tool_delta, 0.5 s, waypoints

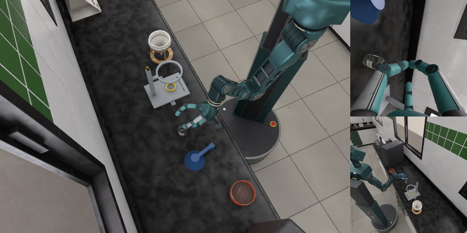R 2 1086 443, -81 39 -44, -52 -83 21, 38, tips 0 -9 152, 8 4 152, -55 32 152. Base. Camera 1227, -4 91 41, 100 4 0

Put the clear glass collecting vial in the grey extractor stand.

R485455507506499509499t500500500i499499500m500500500
